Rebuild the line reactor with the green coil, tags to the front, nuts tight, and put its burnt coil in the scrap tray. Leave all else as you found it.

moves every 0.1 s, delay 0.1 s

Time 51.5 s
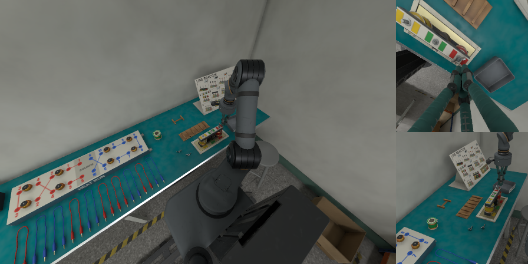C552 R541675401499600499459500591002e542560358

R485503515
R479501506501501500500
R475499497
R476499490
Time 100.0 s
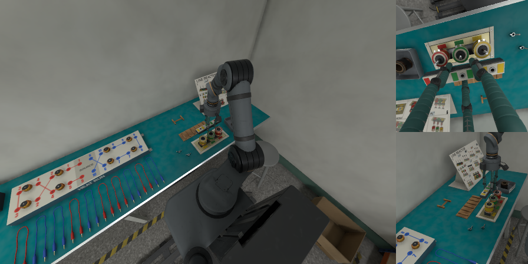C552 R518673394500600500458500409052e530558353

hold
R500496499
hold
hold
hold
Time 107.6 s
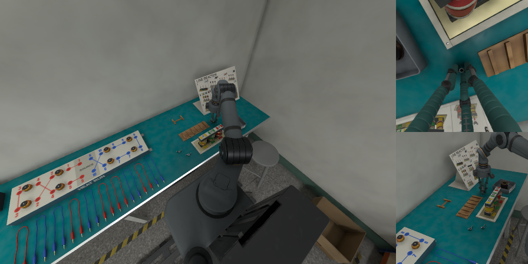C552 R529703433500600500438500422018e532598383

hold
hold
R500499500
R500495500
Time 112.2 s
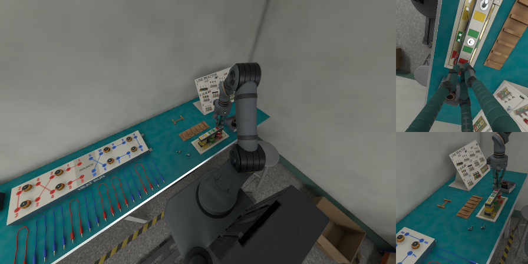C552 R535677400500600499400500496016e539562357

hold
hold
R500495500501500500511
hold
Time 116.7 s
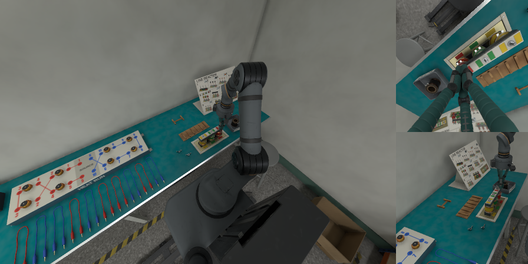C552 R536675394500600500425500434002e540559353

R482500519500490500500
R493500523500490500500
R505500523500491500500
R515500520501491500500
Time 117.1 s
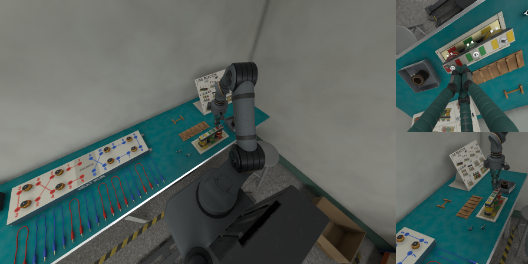C552 R530676401501600499436499423002e536562358

R522500514501490500500
R524500504501490500500
R523500494501490500500
R517500484501490499500e513498486
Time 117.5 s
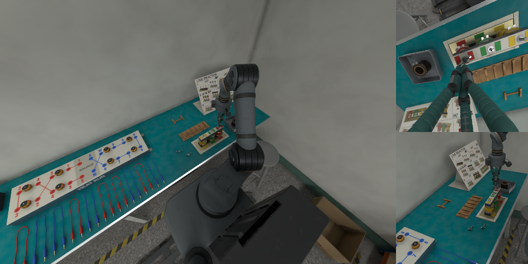C552 R537676406500600499448499415002e540565360

R509501477500491500500e509494484
R500500474499491500500e502491486
R492500477499490500500
R483500486499490500500
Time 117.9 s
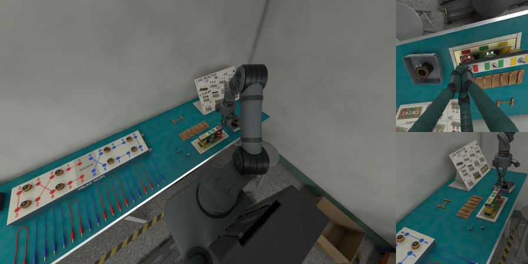C552 R541676398500600500461500408002e543562354

R477501494499491500500
R474500503499490500500
R476500511500490500500
R486500518500490500500
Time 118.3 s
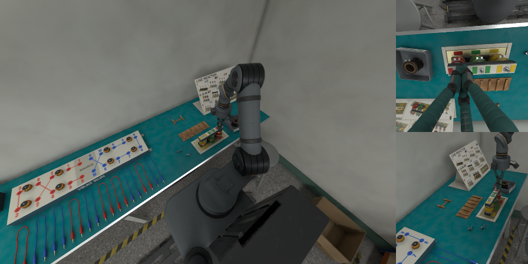C552 R533676395501600500475500403002e539561353

R498501522500491500500
R507500525501490501500
R514500522501490500500
R521500512501490500500
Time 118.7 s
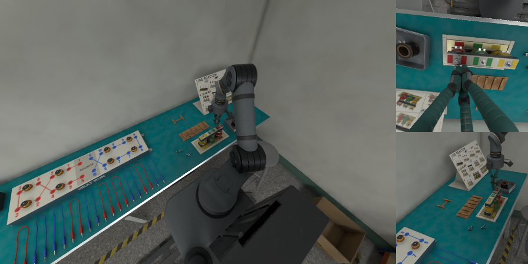C552 R531676403500600499490499401002e537564359

R523501501501491500500
R523500491501491499500
R519500483500490499500
R510500477499490499500
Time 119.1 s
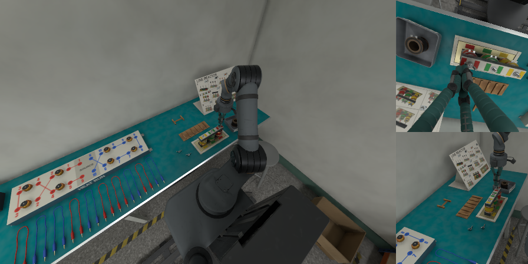C552 R539676405500600500504500400002e542565359

R500500476499491500500
R489500481500491500500
R481500485499490500500
R475500493499490500500
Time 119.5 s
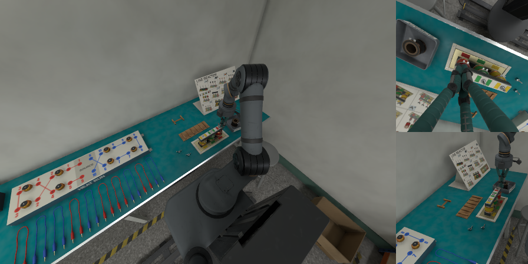C552 R540676396500600501518501402002e543561353

R475499500499491500500
R483495501500494500500
R492490502
R495488508
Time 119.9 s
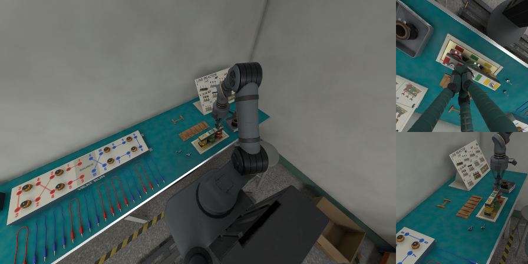C552 R531675395501600500531500405002e538560352

R494491516
R494496515
R497499508
hold
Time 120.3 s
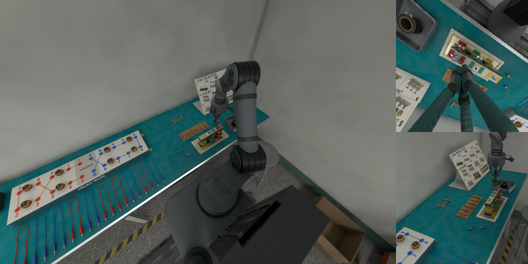C552 R529672399500600500531500405002e536560354

hold
hold
hold
R505499500500500500536
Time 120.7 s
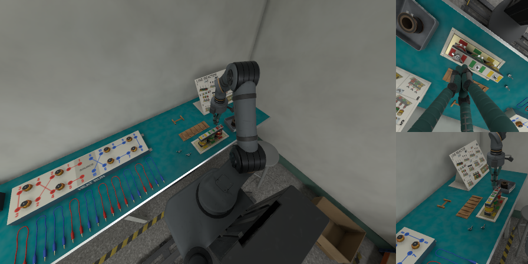C552 R529671400500600500531500405002e536560354

R512500501
R517503502500499500500
R516508502
R510514501e507511504
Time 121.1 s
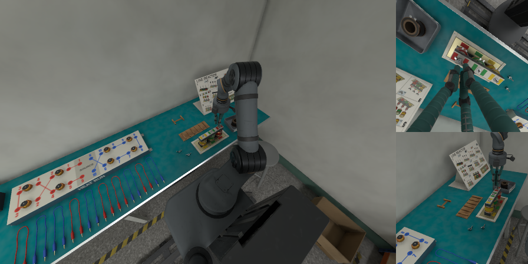C552 R533672401500600500532500405014e538560355

R503519500
R500513500500500500500
hold
R500500500
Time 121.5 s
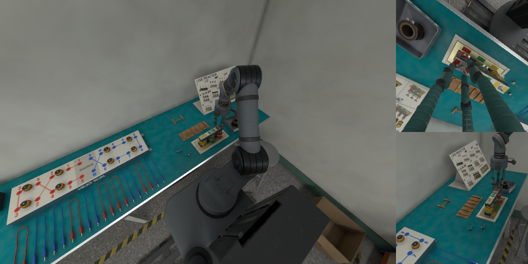C552 R535678401500600500532500405038e540564357

hold
R500500500500500500462
hold
hold
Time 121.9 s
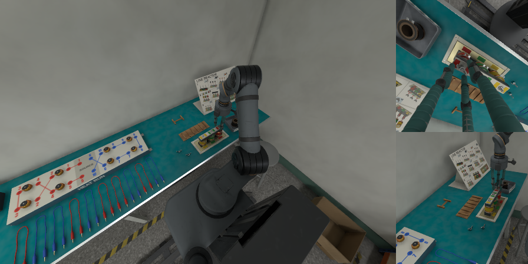C552 R535678401500600500532500405037e540564357

hold
hold
hold
hold
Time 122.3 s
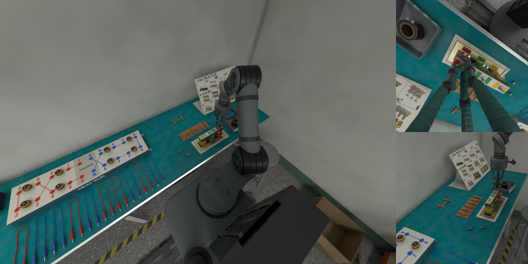C552 R535678401500600500532500405018e540564357

hold
R500500500500502500500
R501500500501515500500
R501500500501531500500
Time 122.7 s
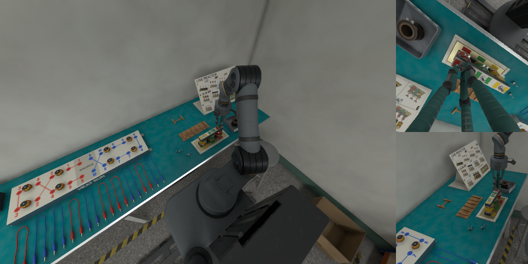C552 R535678401500600499531499405017e540564357

R501500500501543500500
R501500500501549501500
R501500500501551501500
R501500500500551501500
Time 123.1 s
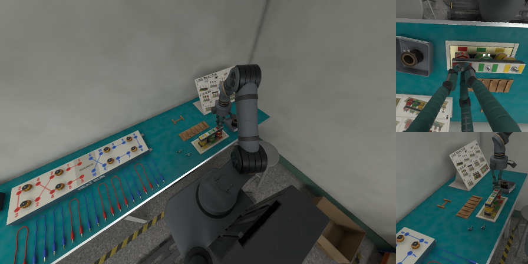C552 R536678401500600500473500404017e540564357

R501500500500551501500
R501500499501552500500e501500498
R501500499501552500500
R501500499501551500500
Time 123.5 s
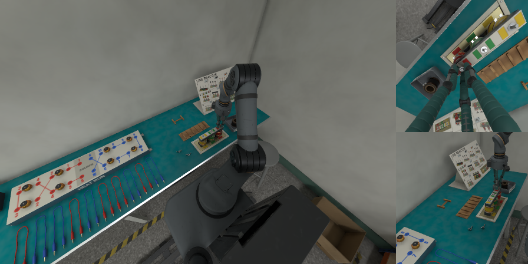C552 R536678400500600499413500450017e540563358

R500500499501551500500
R500500499501552500500
R500500499501552500500
R500500499500551500500
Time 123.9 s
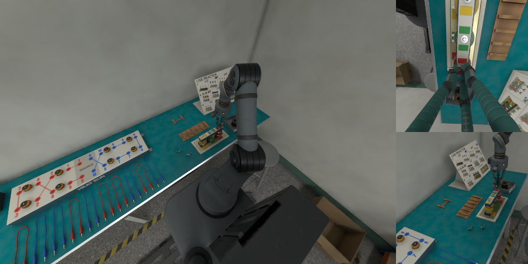C552 R536678400500600499403500524016e539563358

R500500499500547500500e500500499
R499500499500540500500
R499500499500525500500
hold
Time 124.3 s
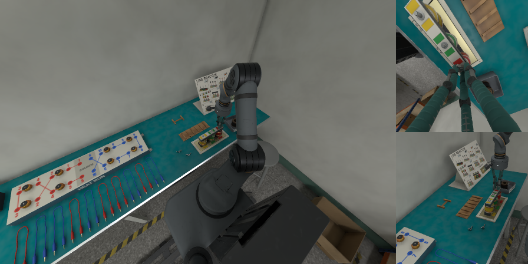C552 R536678400500600500438500579016e539562358

hold
hold
R500500500500503500521
hold
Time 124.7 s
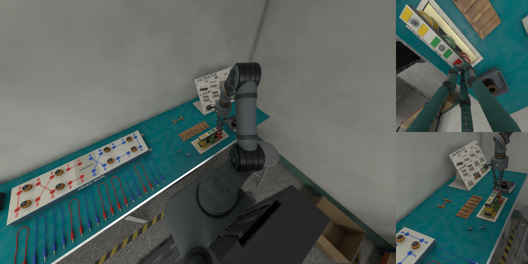C552 R536678400500600500444500583016e539562358

hold
hold
hold
R500500500
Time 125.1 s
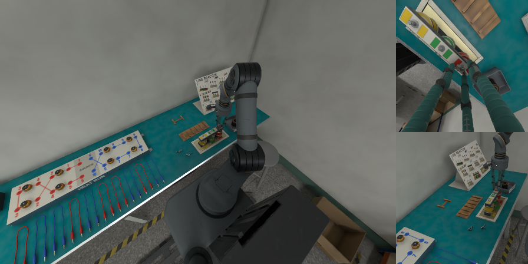C552 R536678400500600500446500584038e540562358

R500497500
R500493500
R500489500
R500486500
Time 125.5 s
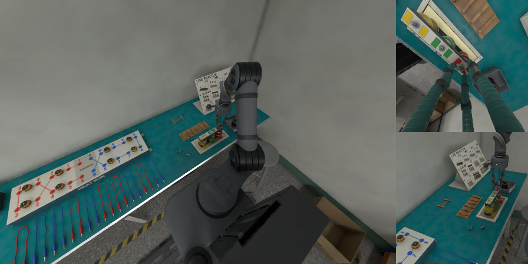C552 R536676400500600500446500584038e539561357

R495486497
R486488492499501500500
R474492486499503499500
R462497480500504499500
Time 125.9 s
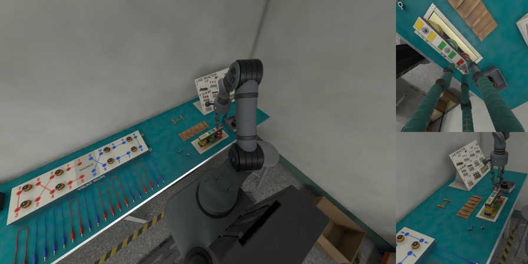C552 R532670398500600500447500585038e538558354

R454500476500504500500
R452501474500504501500
R452501474499505501500e476497489
R452502475499505501500
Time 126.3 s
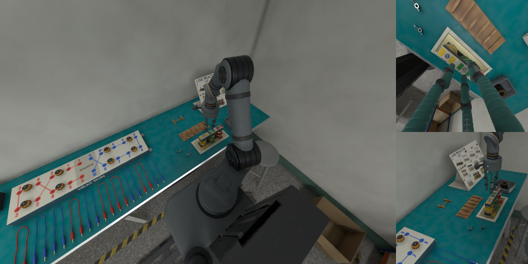C552 R512670387500600501452500588038e528554349

R452504475499505500500
R451506475500505500500
R452509475500505501500
R454512474499504501500
